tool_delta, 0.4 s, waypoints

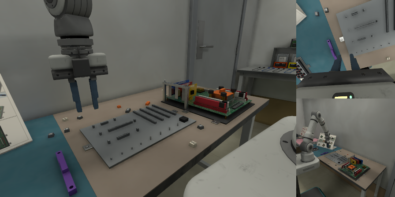R -154 128 346, 0 100 1, 89 0 45, 27. Base. Camera 268, -1 32 95, 100 3 0

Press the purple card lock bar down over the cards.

R470428522501499477500 B500500500
